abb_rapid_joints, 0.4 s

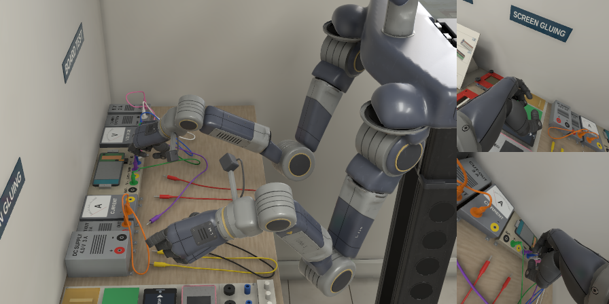R joints -38 39 27 83 -50 -81 2, 584 -160 111, -1 -44 -90, 99 -15 6, 6, tips 17 32 106, 18 62 107, 6 43 74, -10 40 66, -22 39 59. L joints 26 26 8 117 34 -90 40, 514 296 243, 50 -63 -59, -78 -62 0, 14, tips 17 -27 106, 17 -68 108, 6 -44 74, -10 -40 66, -21 -39 60. Torso joints 614. Base. Camera 430 1170 999, -3 -83 -55, -100 3 1
T_ROB_R: MoveAbsJ [-38.4,39.4,27.5,83.1,-50.2,-81.3,2.0], vmax, fine, tool0;
T_ROB_R: g_MoveTo 5.9;
T_ROB_R: Set_thumb [17.1,31.8,106.4];
T_ROB_R: Set_index [17.9,62.0,107.4];
T_ROB_R: Set_middle [6.4,43.4,74.2];
T_ROB_R: Set_ring [-9.8,40.2,65.8];
T_ROB_R: Set_little [-21.5,39.3,59.4];
T_ROB_L: MoveAbsJ [26.4,25.8,8.0,116.8,34.3,-90.1,39.8], vmax, fine, tool0;
T_ROB_L: g_MoveTo 14.3;
T_ROB_L: Set_thumb [17.1,-26.5,106.4];
T_ROB_L: Set_index [17.3,-67.8,107.8];
T_ROB_L: Set_middle [6.4,-43.8,74.3];
T_ROB_L: Set_ring [-9.9,-39.9,66.1];
T_ROB_L: Set_little [-21.4,-38.8,59.7];
Set_torso [614.1];
Set_base [0.0,0.0,0.0];

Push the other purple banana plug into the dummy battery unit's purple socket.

T_ROB_R: MoveAbsJ [-43.0,39.9,36.8,90.7,-40.6,-84.7,14.4], vmax, fine, tool0;
T_ROB_R: g_MoveTo 6.1;
T_ROB_R: Set_thumb [17.4,32.1,106.1];
T_ROB_R: Set_index [17.5,62.2,107.5];
T_ROB_R: Set_middle [6.6,43.4,73.4];
T_ROB_R: Set_ring [-9.8,40.2,65.9];
T_ROB_R: Set_little [-20.8,38.8,59.2];
T_ROB_L: g_MoveTo 14.4;
T_ROB_L: Set_thumb [16.4,-26.8,106.6];
T_ROB_L: Set_index [17.6,-67.6,107.5];
T_ROB_L: Set_middle [6.4,-43.8,74.5];
T_ROB_L: Set_ring [-9.9,-40.0,66.2];
T_ROB_L: Set_little [-21.2,-38.8,59.7];
Set_base [0.0,-0.1,0.0];
